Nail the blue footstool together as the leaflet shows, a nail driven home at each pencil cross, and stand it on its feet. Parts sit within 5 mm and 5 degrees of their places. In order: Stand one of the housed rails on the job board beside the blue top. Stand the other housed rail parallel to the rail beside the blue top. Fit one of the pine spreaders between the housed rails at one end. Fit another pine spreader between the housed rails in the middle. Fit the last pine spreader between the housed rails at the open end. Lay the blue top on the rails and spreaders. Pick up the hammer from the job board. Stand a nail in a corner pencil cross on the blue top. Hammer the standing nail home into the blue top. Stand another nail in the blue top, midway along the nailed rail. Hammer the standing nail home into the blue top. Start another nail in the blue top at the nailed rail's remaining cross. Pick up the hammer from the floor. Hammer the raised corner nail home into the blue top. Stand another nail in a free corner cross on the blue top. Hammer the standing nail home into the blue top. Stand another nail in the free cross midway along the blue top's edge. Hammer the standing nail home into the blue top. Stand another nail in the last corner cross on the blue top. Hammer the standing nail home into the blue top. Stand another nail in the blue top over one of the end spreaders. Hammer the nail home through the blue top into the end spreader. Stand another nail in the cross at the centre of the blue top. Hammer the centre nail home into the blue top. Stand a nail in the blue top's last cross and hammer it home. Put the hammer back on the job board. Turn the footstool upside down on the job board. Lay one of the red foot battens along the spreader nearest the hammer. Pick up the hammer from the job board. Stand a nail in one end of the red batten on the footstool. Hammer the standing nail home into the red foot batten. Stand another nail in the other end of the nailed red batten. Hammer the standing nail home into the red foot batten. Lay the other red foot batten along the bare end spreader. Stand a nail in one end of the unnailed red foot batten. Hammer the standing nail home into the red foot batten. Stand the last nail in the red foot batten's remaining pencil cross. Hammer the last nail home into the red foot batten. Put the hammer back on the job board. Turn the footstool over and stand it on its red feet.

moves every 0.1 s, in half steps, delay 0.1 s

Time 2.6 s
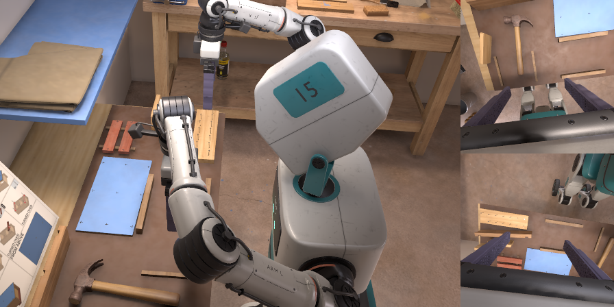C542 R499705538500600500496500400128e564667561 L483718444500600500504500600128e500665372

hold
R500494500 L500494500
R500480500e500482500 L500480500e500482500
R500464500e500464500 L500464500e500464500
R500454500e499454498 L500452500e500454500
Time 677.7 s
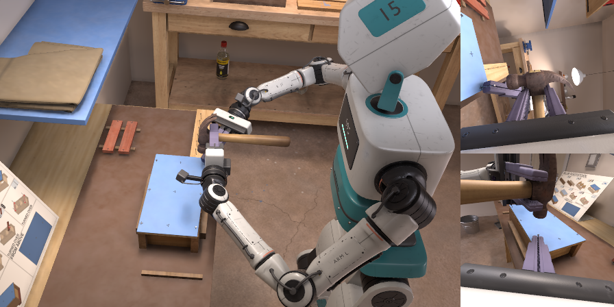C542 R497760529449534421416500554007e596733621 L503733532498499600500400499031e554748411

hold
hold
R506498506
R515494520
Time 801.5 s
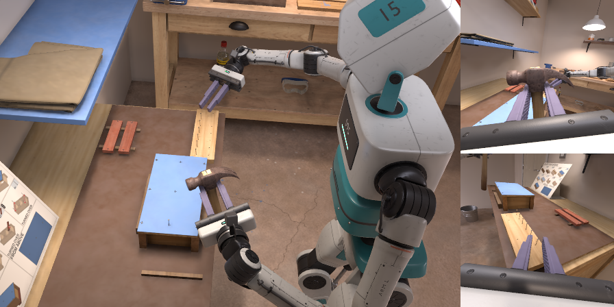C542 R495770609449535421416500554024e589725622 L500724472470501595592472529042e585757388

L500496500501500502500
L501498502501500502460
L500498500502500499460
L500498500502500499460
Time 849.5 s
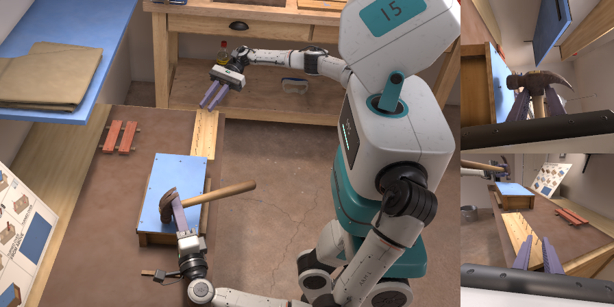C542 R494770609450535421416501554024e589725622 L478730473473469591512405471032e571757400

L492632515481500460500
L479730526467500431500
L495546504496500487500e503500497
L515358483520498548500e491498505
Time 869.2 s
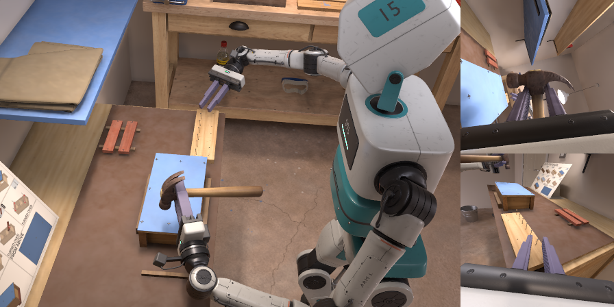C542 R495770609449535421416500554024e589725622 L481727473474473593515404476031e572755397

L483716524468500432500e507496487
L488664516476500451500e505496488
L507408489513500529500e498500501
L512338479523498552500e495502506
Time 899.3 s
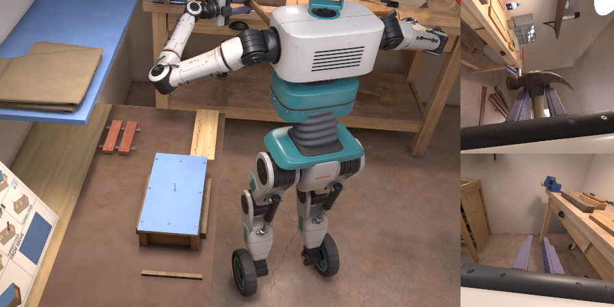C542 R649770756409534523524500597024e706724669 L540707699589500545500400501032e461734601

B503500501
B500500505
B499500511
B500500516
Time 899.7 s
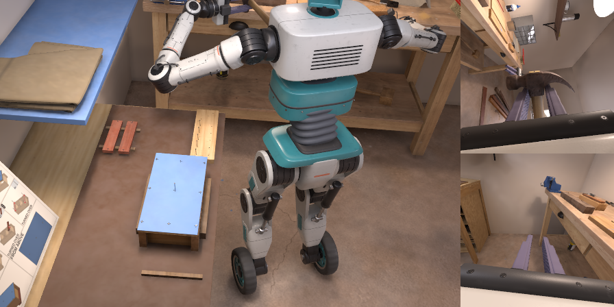C542 R647769758408534522523500597024e705724671 L539707698588500547500400500032e461734599

B501500522
L499498498 B501500527
R498500501 B500500533
B500500538
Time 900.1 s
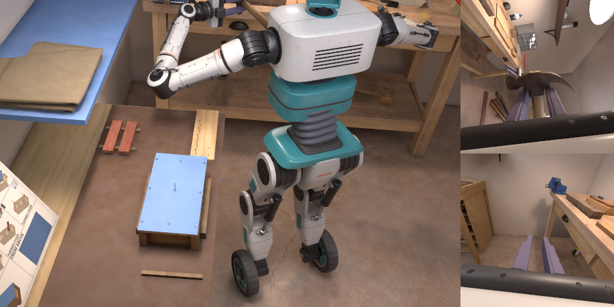C542 R634769762407534514515500599024e699724680 L531707694584500554500400500032e461734589

B500500543
B500500547
B500500552
R499498498 L499498498 B500500556
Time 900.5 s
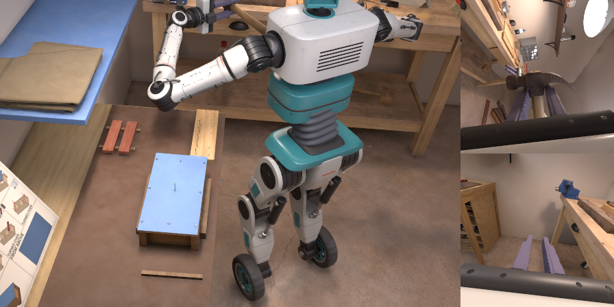C542 R610769766406534501501500600024e686724695 L518707685576500565500400500032e464734570

B500500560
R500500500 B500500564
B500500568
B500500572
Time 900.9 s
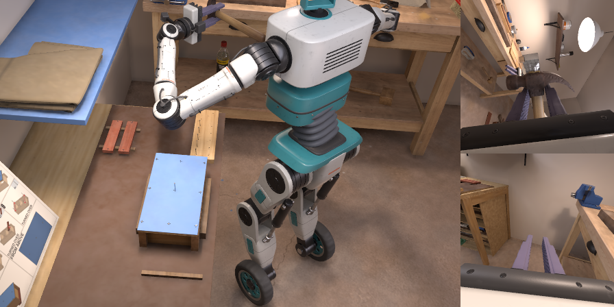C542 R578769767408534483481500598024e666724712 L503707669562500579500400500032e472734547

B500500575
B500500577
R499500498500500500500 B500500579
B500500581
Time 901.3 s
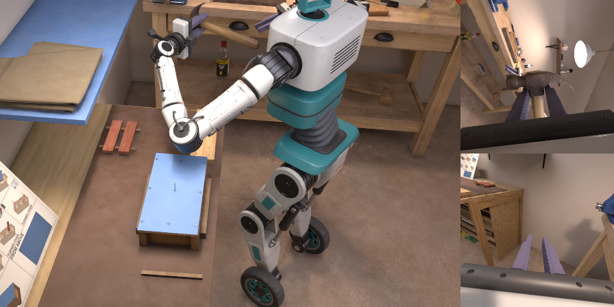C542 R539769759414534461459500591024e638724726 L490707647542500591500400500032e488734521

B500500582
R500498500 B500500584
R500498500500500500500 B500500585
B500500585
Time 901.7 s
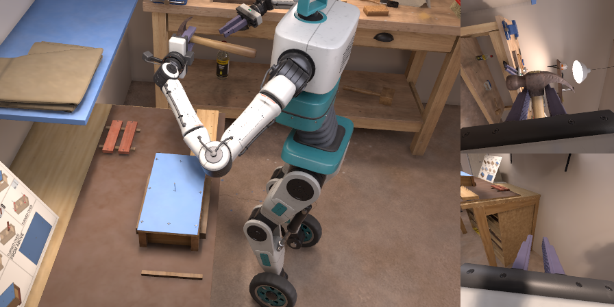C542 R500769741427534441437500578024e604724734 L481707620517500598500400500032e512734497

B500500585
B500500585
B500500585
B500500584
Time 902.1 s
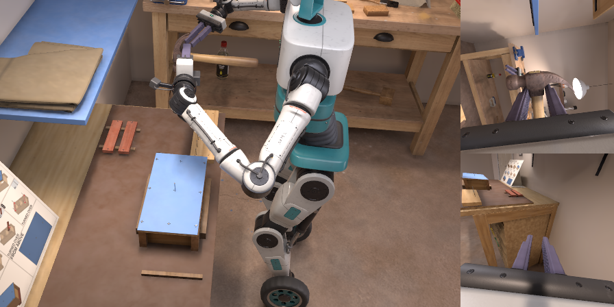C542 R467769713445534424419500559024e569724733 L480707591491500600500400500032e541734481

B500500582
R501500502 B500500580
B500500579
L500498500 B500500576
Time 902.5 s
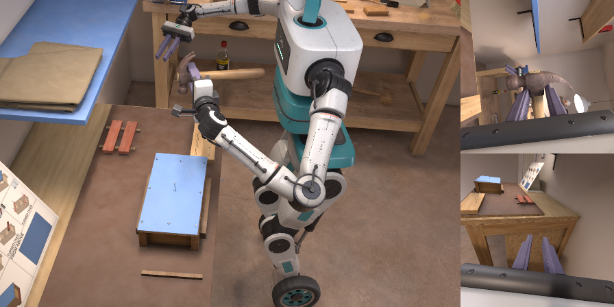C542 R443769680465534413407500537024e537724724 L486707564467500594500400500032e572734472

B500500573
B500500570
B500500567
B500500563
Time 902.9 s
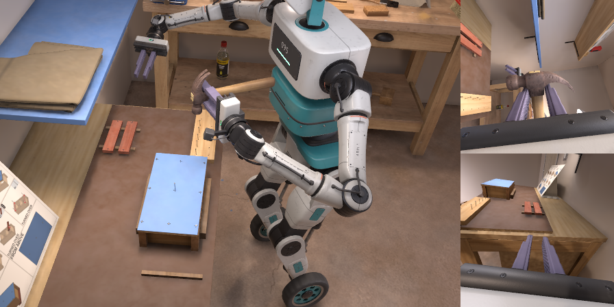C542 R430769646485534407401500516024e512724710 L496707542448500585500400500032e600734471

B500500559
B500500555
B500500551
R501500502 B500500546
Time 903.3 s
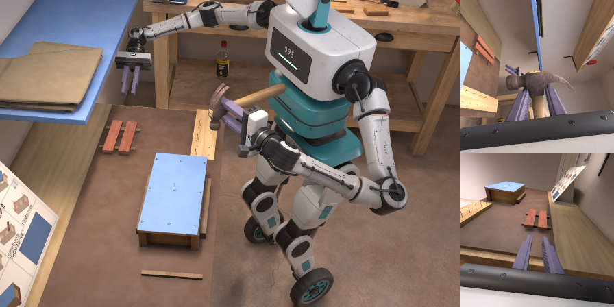C542 R424769618501534406400500499024e495724695 L507707527434500575500400500032e622734475

B500500541
L499496503 B500500536
R499498503 B500500531
B500500526
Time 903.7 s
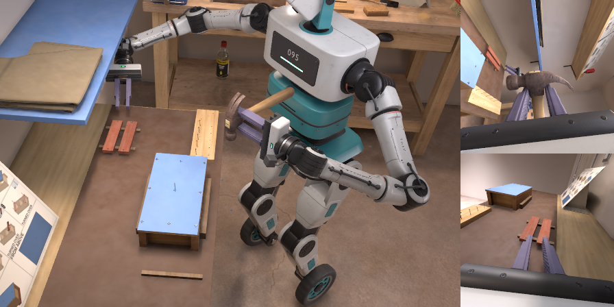C542 R423769599511534407401500488024e485724683 L516707518426500567500400500032e635734479

R501500502 L501498502 B500500521
R501500502 B500500515
B500500509
R499500503
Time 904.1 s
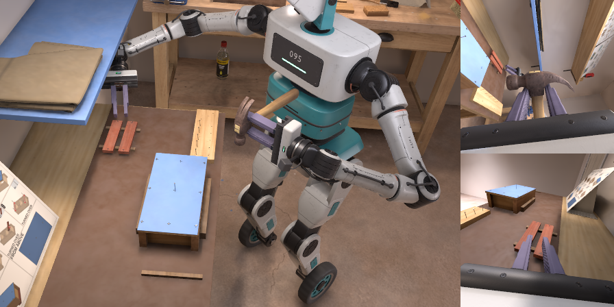C542 R424769592516534407401500483024e481724678 L520707515423500564500400500032e641734481

hold
hold
hold
L480508496500496500500
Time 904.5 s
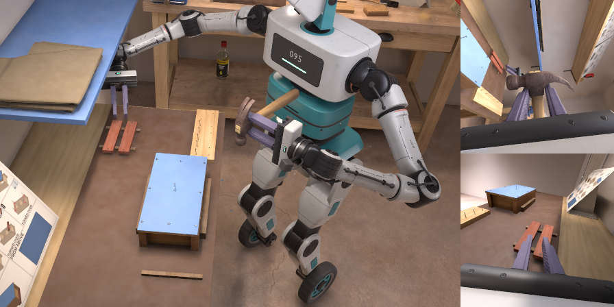C542 R423769592516534407401500483024e481724678 L520707515423500564500400500032e641734481

L458520492500492500500
L436530489500490500500
L422536485500486500500
L415540483501484502500
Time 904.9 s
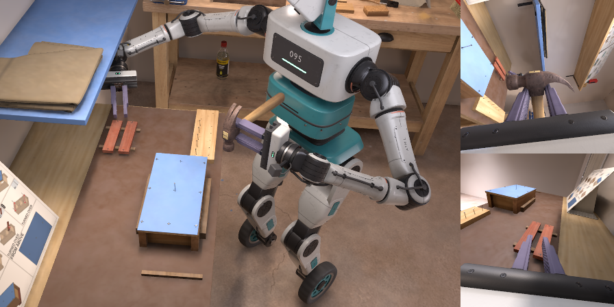C542 R423769592516534407401500483024e481724678 L507714513418500558500400500032e632739482

L412542482500484500500
L410542482500484500500
L412540482500484500500
L419544484500486500500e444516514
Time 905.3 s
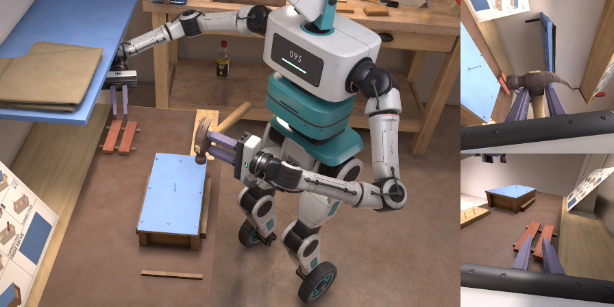C542 R423769592516534407401500483024e481724678 L487723509412500548500400499032e618744484

L430546484500486500500e452516515
L457548489498490501500e470520518
L482542495
L495524497500498500500
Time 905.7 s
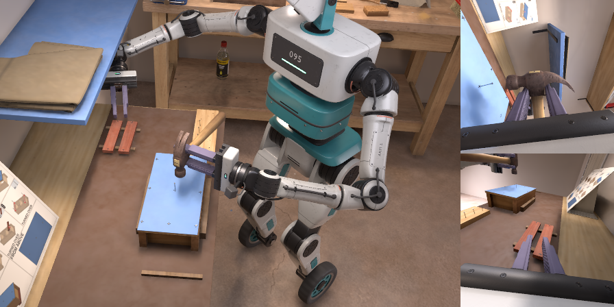C542 R423770592516534407401500483024e481724678 L477734506409500542500400500032e611748488

hold
hold
hold
hold
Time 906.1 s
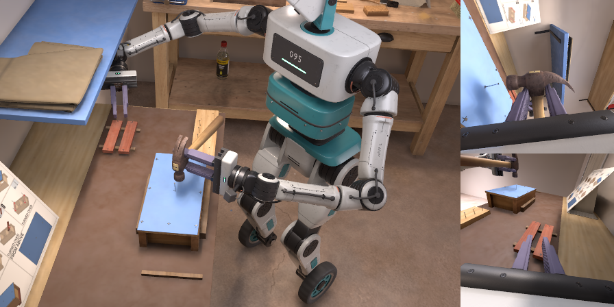C542 R423769592516534407401500483024e481724678 L477735506409500542500400500032e611749489

hold
L503496501
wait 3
L499420503498502534500
L501356502495502564500
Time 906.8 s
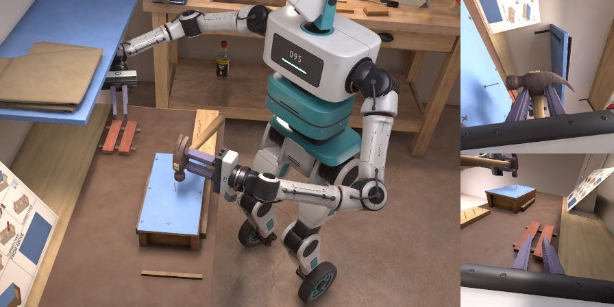C542 R423769592516534407401500483024e481724678 L477733507409498542503400500032e610752491

L504390499496500547500
L499488496503498510500
L478642497520500458500e520496491
L468734498530500428500e522488483
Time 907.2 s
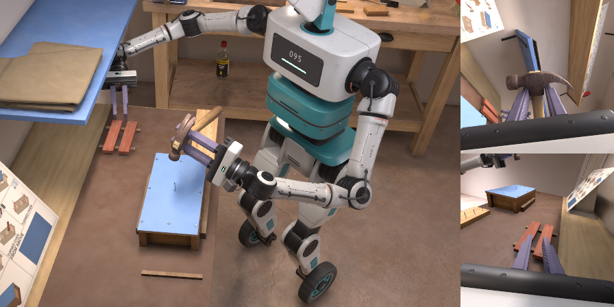C542 R423769592516534407401500483024e481724678 L476720506412477542525403500032e606755496

L495552497506500486500e508500498
L527318504477500553500e485504507
L527310504477498553500e481502506
L509444503494500514500e494498500
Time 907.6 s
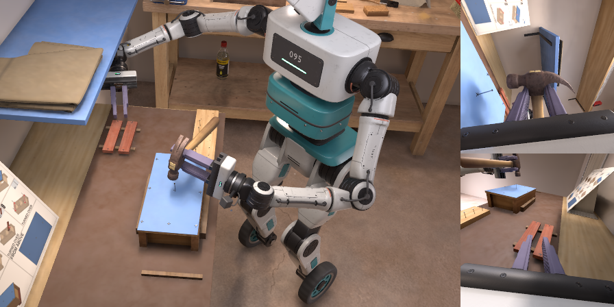C542 R423770592516534407401500483024e481724678 L477719506413477543526403500032e605755496

L480638496519500460500e516500497
L467734494530500430500e518494490
L496550499506500486500e506502500
L525320505477500553500e485504507
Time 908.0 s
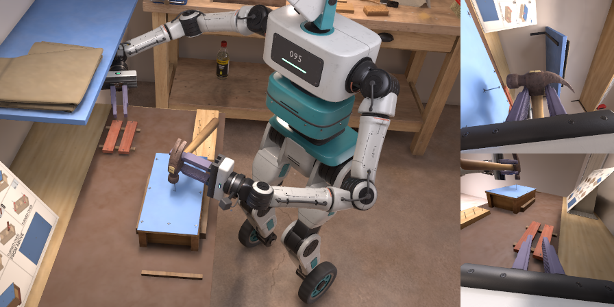C542 R424769592516534407401500483024e481724678 L473742506409493541502401489032e607756496

L526312502478498555500e483500505
L511446503492500515500
L480638496517500461500
L467732494530500430500e513494489
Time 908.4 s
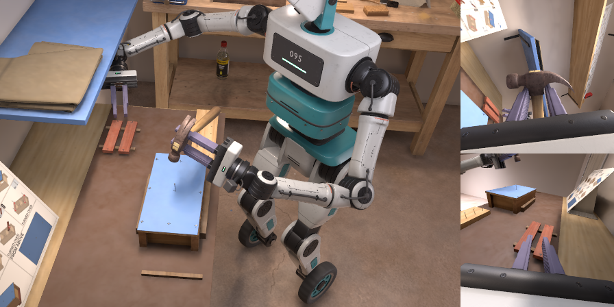C542 R424769592516534407401500483024e481724678 L476721506412479542523403499032e607755496

L496550499508500485500e506500498
L526320502477498553500e489502506
L527312504475500552500
L509444503492500513500
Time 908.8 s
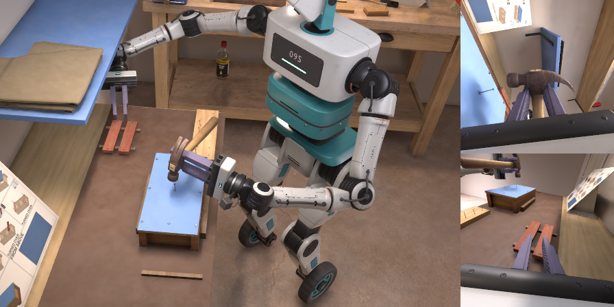C542 R423769592516534407401500483024e481724678 L476720506413476542526403499031e605755497

L480642496516500457500
L468732493530500430500e517492486
L495548497507500487500e505500496
L527332504475498546500e494500502
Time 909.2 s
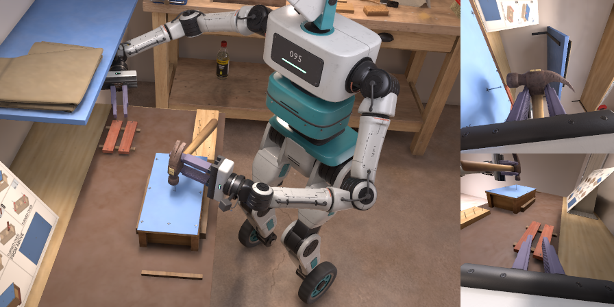C542 R424769592516534407401500483024e481724678 L473743506409494541501401488031e607755496

L527380506478500522500e515478474
L517544507492500467500e537452446
L506588498501498464500e531470465
L501532497e510488486
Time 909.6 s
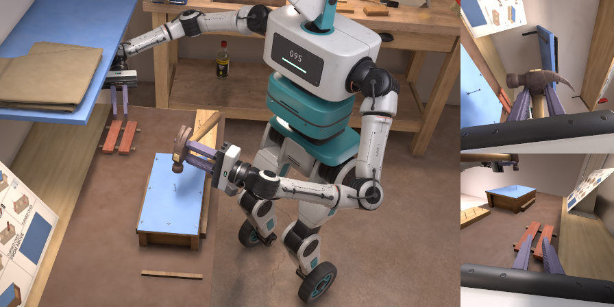C542 R424769592516534407401500483024e481724678 L478734507409499542502400501031e612749489

Le503496495
hold
L500488500502500506500
L499436498511504536500
